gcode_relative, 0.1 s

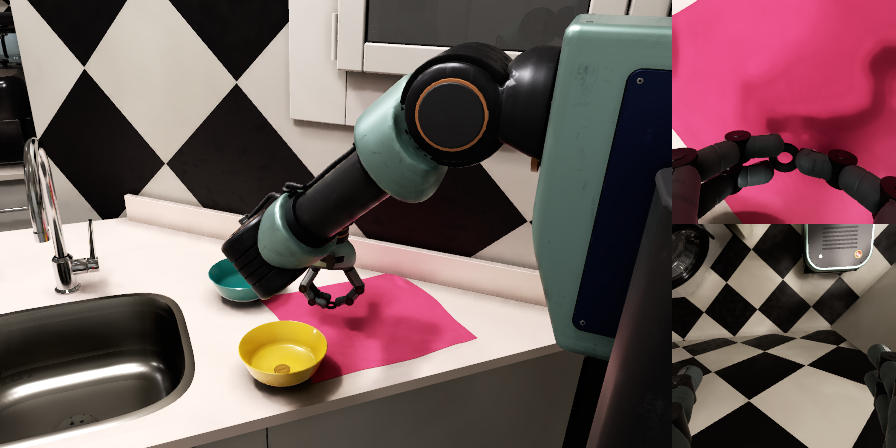R 411 -362 299, 0 0 -100, 0 100 0, 126, tips 0 -75 146, 12 74 147, -12 74 147. L 420 518 38, 0 1 -100, 30 -95 -1, 11, tips 0 17 130, 12 -8 130, -12 -14 131. Camera -446 142 627, 84 36 -40, 40 -92 2

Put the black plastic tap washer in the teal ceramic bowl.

T2 G91 G1 X3.5 Y19.2 Z7.4 A0.4 B-0.2 C0.8 S0.0
